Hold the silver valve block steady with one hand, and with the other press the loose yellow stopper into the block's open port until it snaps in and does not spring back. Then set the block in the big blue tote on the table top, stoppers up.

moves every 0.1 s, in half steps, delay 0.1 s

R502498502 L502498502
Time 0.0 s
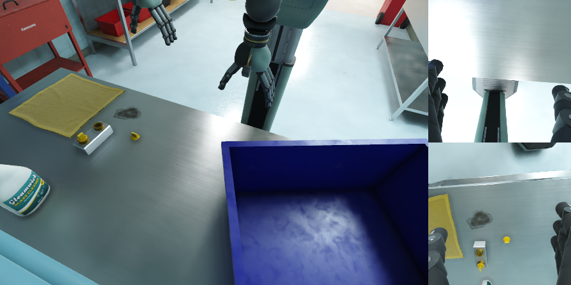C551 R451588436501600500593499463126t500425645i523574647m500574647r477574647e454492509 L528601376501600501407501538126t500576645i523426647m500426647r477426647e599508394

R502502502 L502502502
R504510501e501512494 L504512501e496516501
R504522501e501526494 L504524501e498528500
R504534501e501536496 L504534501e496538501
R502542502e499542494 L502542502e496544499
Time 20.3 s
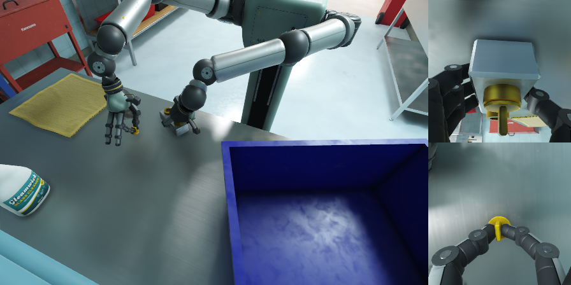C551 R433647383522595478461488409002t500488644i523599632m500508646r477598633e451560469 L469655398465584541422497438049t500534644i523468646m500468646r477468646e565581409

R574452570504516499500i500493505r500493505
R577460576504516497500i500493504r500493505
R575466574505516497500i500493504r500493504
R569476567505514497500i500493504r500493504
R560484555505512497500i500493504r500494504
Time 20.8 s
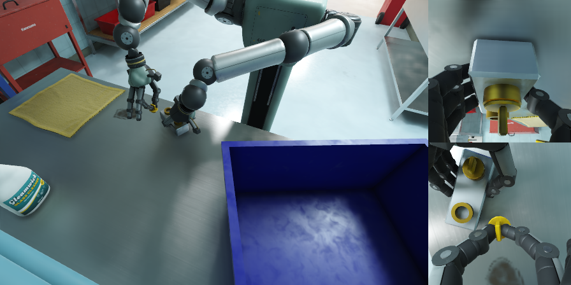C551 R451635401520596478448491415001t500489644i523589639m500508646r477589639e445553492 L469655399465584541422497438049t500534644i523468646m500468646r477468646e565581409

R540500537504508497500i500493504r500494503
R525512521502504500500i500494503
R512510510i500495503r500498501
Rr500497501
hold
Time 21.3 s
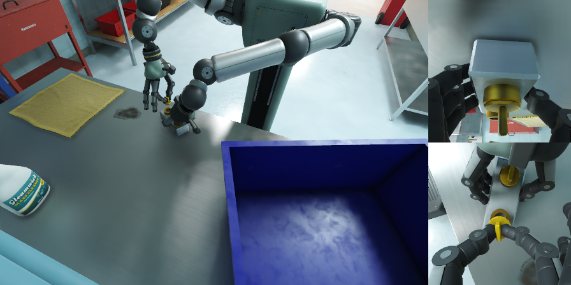C551 R461635409519596479443493418001t500489644i523580644m500508646r477581644e443555499 L469655399465584541422497438049t500534644i523468646m500468646r477468646e565581409

hold
R504506497506500499500
R505514493512500498500
R504518491512500498500
R505518493510500498500
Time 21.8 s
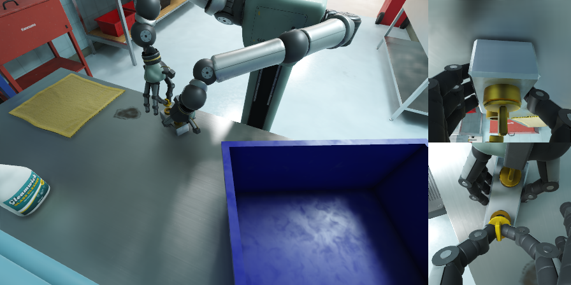C551 R461638408521597484443499418001t500489644i523578645m500508646r477578645e444554495 L469655399465584541422497438049t500534644i523468646m500468646r477468646e565581409

R504518497508500498500
R502518502
R502514502
R503512504
R502512502
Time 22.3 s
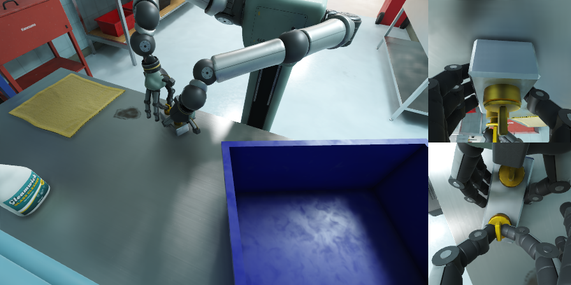C551 R461644408522597489443503418001t500489644i523578645m500508646r477578645e445555490 L469655399465584541422497438049t500534644i523468646m500468646r477468646e565581409

R502512502
R502514502
R503520504
R503526504
R501532506
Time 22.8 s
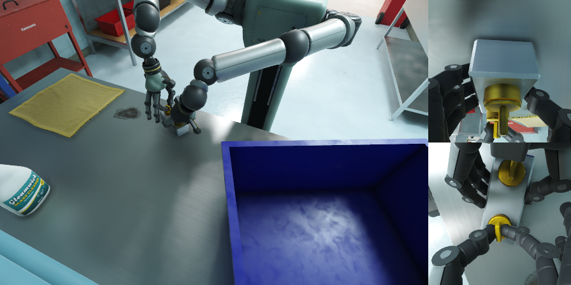C551 R461644407522597488443502418001t500489644i523578645m500508645r477578645e445555490 L470655398464584540422497437048t500534644i523468646m500468646r477468646e565581409

R499536506
R499540506
R499542506
hold
R500534508
R500526508
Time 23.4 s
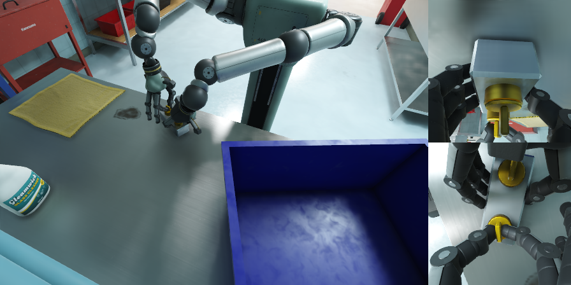C551 R461645407522597488443502418001t500489643i523578645m500508645r477578645e445555489 L470655398464584540422497437048t500535644i523468646m500469646r477469646e565581410

R500516508
R500508508
R500502508
R501498506
hold
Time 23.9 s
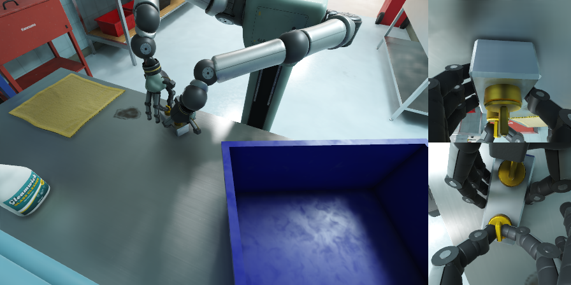C551 R461644407522597488443503418001t500489644i523578645m500508645r477578645e445555489 L469655398465584541422498437048t500535644i523468646m500469646r477469646e565581409

hold
hold
R505500503
R505498503
hold
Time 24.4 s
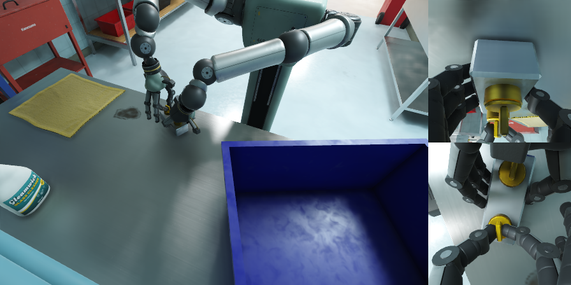C551 R461644408522597488443503418001t500489644i523578645m500508646r477578645e445555490 L469655399465584541422497438048t500535644i523468646m500469646r477469646e565581409

R502496502
hold
L505496503
hold
hold
R504494501
R504492501
R504492501
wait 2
Rt500504498m500494497
Rt500499500m500499500
R501476504m500501500
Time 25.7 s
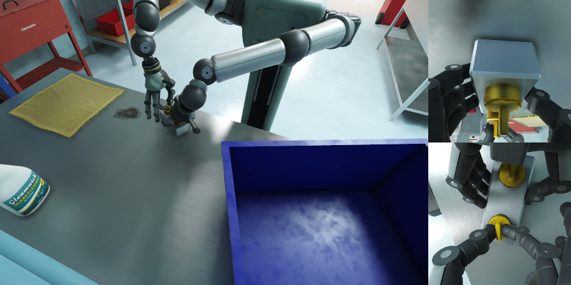C551 R461644408522597488443503418002t500489645i523578645m500508646r477578645e445554490 L469655399465584541422497438048t500535644i523468646m500468646r477469646e565581409

R496454511t500499500
R478448529t500499500m500501500
R459454547t500497500i500508496m500504500r500508496e494498538
R448464556t500493500i500514492m500508500r500514492e493498542 L505488503
R449474558i500517489m500508500r500514492e500488541 L505478503
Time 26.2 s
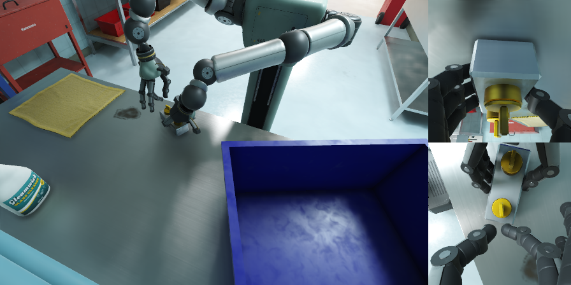C551 R455634413521597488443502418006t500487645i523579645m500510646r477580644e445552497 L469655399465584541422497438048t500535644i523468646m500469646r477469646e565581409

R459480547i500516489r500513491e502486530 L505464503e507480496
R470486535i500512491r500511492e504490518 L506452501e505472497
R486492519r500509493e503492504 L508442498
Ri500504497e503496495 L508446500
L506464501
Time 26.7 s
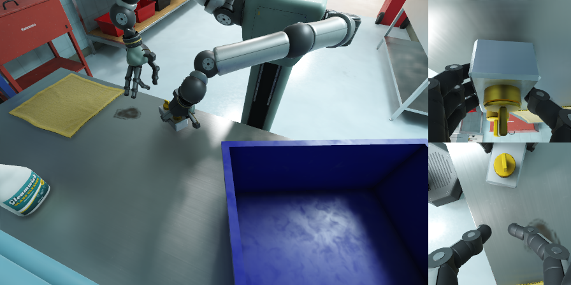C551 R445630423522597488443503418020t500481645i523600631m500518646r477599632e445550506 L469647399465585540422497438049t500534644i523468646m500468646r477469647e567575408

Rr500502499
hold
Ri500501499
hold
Ri500502498r500501499
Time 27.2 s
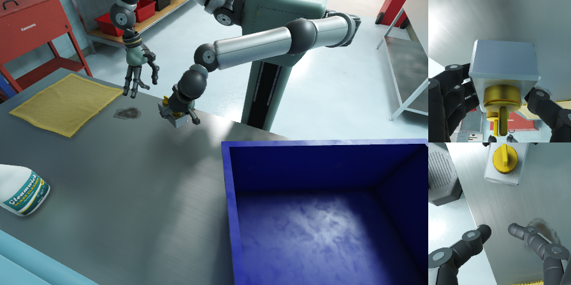C551 R445630423522597488443503418020t500481645i523601631m500518646r477602630e445549506 L469644399465584540422497438049t500534644i523468646m500468646r477469647e567573409

R505496503 L507492503
R505496503r500502498 L507492503502500502500
hold
L507492503500500502500
hold
hold
